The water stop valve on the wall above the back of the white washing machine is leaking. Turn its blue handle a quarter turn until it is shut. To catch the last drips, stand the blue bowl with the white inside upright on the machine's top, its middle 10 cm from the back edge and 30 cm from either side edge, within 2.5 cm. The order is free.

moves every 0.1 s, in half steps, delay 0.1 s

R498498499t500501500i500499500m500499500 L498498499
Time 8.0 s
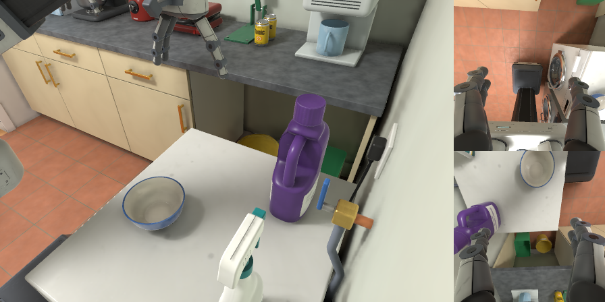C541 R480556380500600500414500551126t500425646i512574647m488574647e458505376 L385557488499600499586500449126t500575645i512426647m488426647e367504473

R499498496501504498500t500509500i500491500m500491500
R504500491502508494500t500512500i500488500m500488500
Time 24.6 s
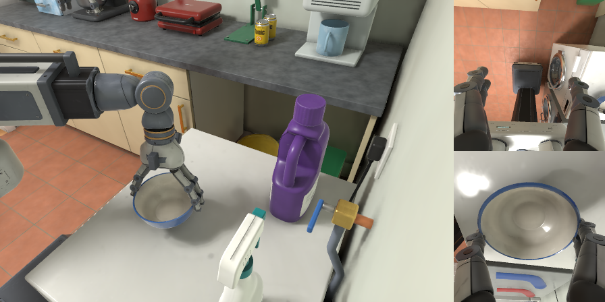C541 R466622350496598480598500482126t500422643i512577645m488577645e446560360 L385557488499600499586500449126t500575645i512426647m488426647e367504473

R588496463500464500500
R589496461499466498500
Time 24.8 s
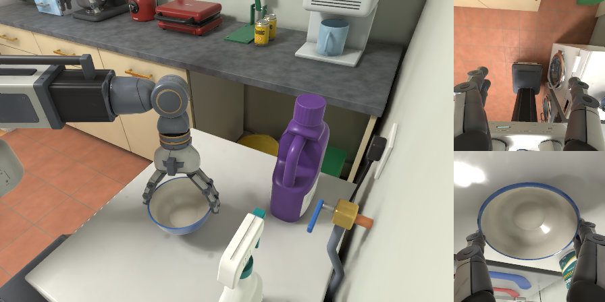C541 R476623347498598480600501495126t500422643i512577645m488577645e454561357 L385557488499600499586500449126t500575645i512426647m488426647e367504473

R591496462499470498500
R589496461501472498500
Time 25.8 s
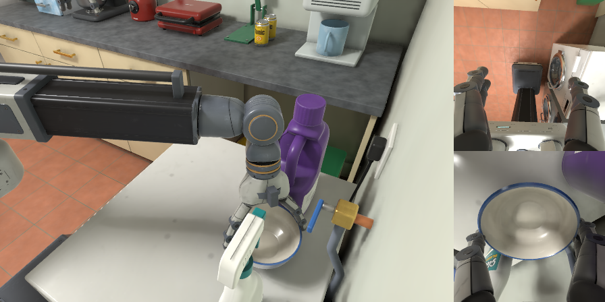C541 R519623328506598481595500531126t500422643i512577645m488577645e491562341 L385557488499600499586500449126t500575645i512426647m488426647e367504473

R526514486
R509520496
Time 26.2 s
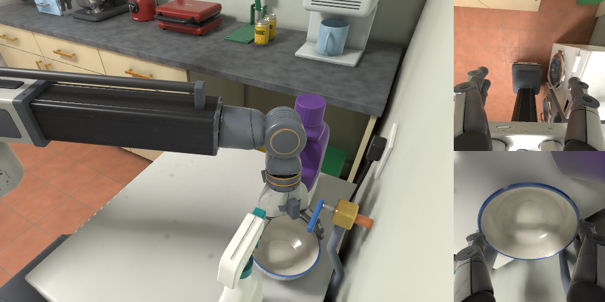C541 R524628325507598481594500533126t500422643i512577645m488577645e495566339 L385557488499600499586500449126t500575645i512426647m488426647e367504473

hold
hold
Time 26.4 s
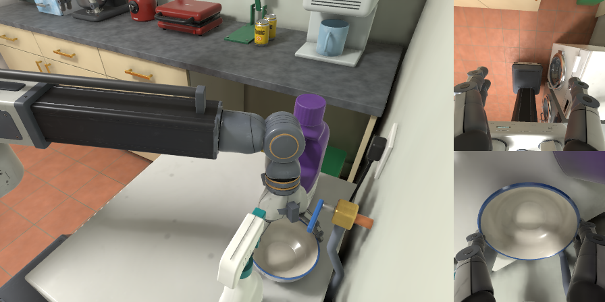C541 R524629325507598481594500533126t500421643i512577645m488577645e495566339 L385557488499600499586500449126t500575645i512426647m488426647e367504473

R498498499
hold
R498500499t500520507i500483506m500487505
Rt500506503i500494503m500496502
Rt500499500i500501500m500501500
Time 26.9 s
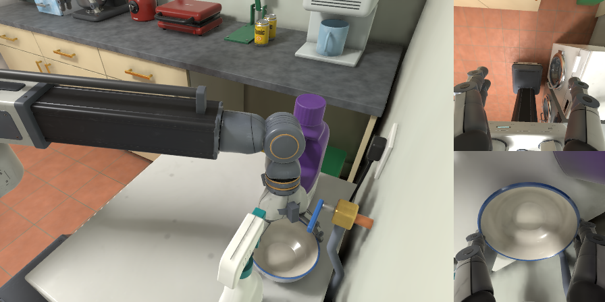C541 R524629325507598481594500533126t500419642i512579644m488579644e495566340 L385557488499600499586500449126t500575645i512426647m488426647e367504473

Rt500498499i500502499m500502499
R496498499t500498498i500502498m500503498
Rt500497497i500503497m500503497
Rt500489492i500512491m500511491
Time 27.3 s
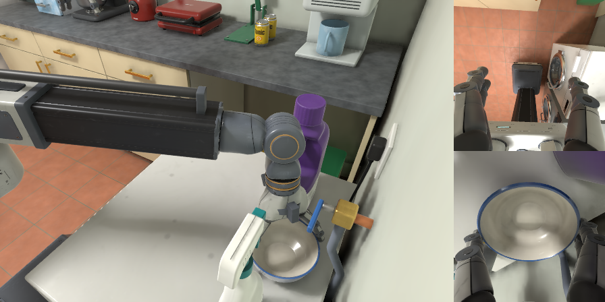C541 R524629325507598481594500533126t500418641i512580643m488581643e495566340 L385557488499600499586500449126t500575645i512426647m488426647e367504473

Rt500491493i500512491m500509493
Rt500494496i500507496
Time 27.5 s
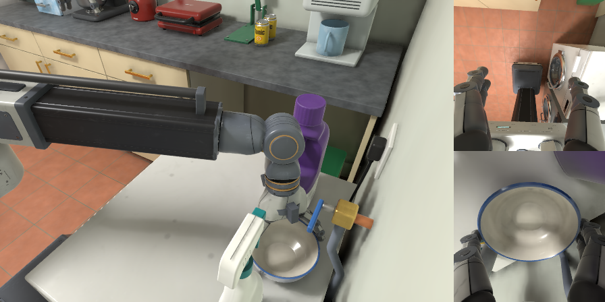C541 R524629325507598481594500533126t500412637i512586639m488585639e495567339 L385557488499600499586500449126t500575645i512426647m488426647e367504473

hold
R498494499m500501500
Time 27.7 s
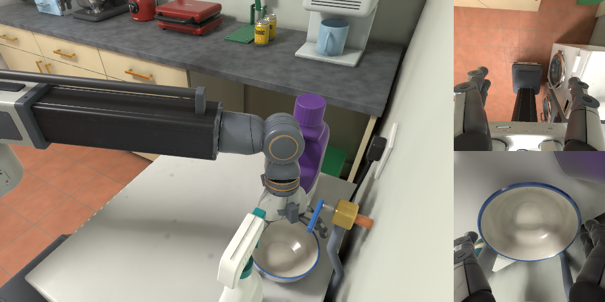C541 R524629325507598481594500533126t500409635i512591636m488589636e495566339 L385557488499600499586500449126t500575645i512426647m488426647e367504473

R496482501
R493468502
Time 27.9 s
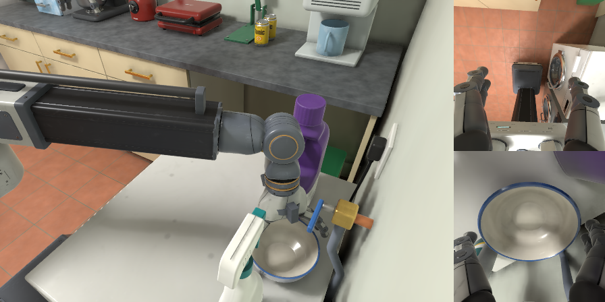C541 R524629325507598481594500533126t500409635i512591636m488590636e495566339 L385557488499600499586500449126t500575645i512426647m488426647e367504473

R490454506
R488444505
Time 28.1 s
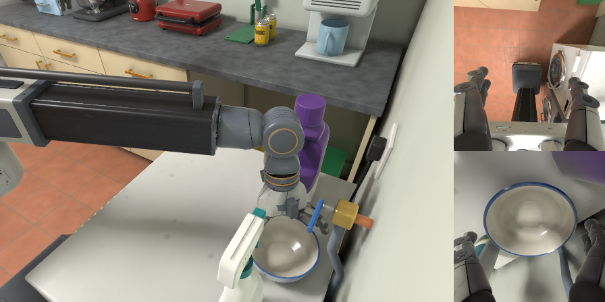C541 R523624326507598481594500533126t500409635i512590636m488590636e494562340 L385557488499600499586500449126t500575645i512426647m488426647e367504473

R486428507
R483418508
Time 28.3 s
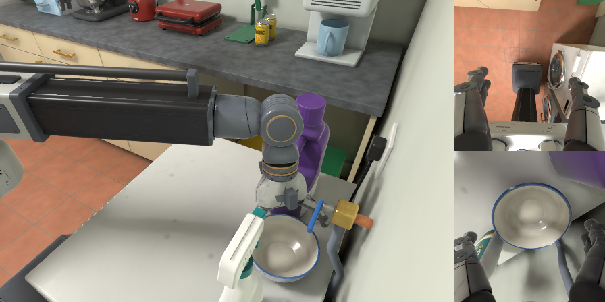C541 R522617326507598481594500533126t500409635i512590636m488590636e493556340 L385557488499600499586500449126t500575645i512426647m488426647e367504473

R483416508
R484424506
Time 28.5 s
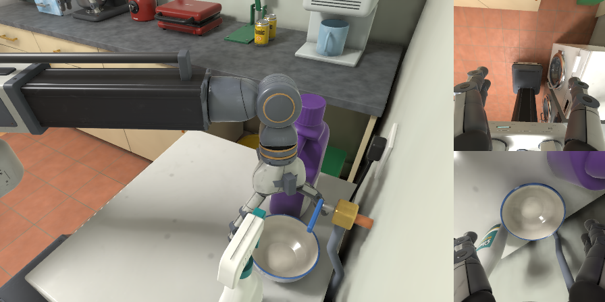C541 R520609327507598481594499533126t500409635i512590636m488590636e491549341 L385557488499600499586500449126t500575645i512426647m488426647e367504473

R488440505
R491458504
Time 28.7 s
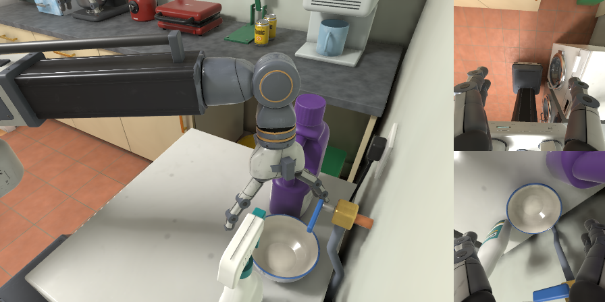C541 R519602328507598481594499533126t500409635i512590636m488590636e490544342 L385557488499600499586500449126t500575645i512426647m488426647e367504473

R495476503
hold
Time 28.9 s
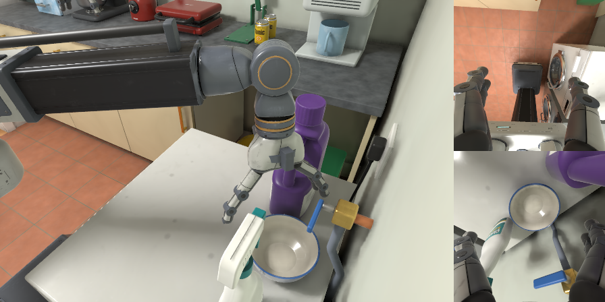C541 R519600328507598481594500533126t500409635i512590636m488590636e490541342 L385557488499600499586500449126t500575645i512426647m488426647e367504473

hold
hold
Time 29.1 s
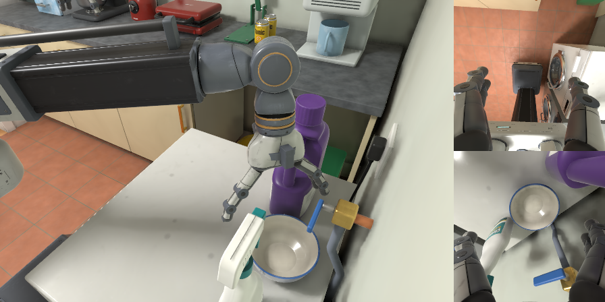C541 R519600328507598481594500533126t500409635i512590636m488590636e490541342 L385557488499600499586500449126t500575645i512426647m488426647e367504473

hold
hold
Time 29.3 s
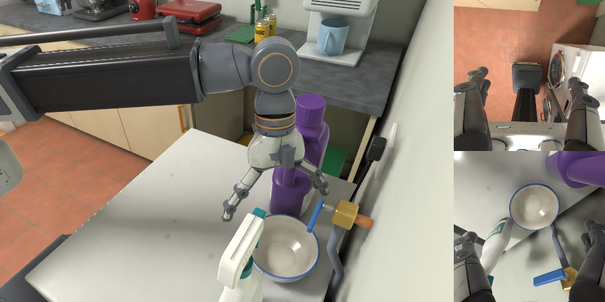C541 R519600328507598481594500533126t500409635i512590636m488590636e490541342 L385557488499600499586500449126t500575645i512426647m488426647e367504473

hold
hold
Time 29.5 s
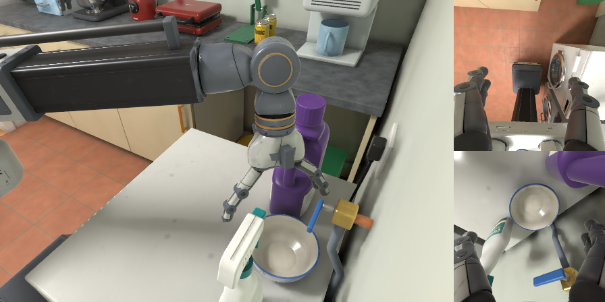C541 R519600328507598481594500533126t500409635i512590636m488590636e490541342 L385557488499600499586500449126t500575645i512426647m488426647e367504473

hold
hold
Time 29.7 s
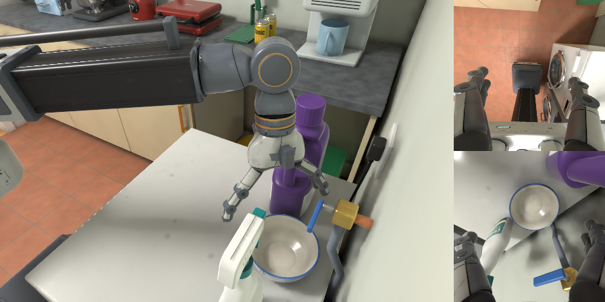C541 R519600328507598481594500533126t500409635i512590636m488590636e490541342 L385557488499600499586500449126t500575645i512426647m488426647e367504473

done
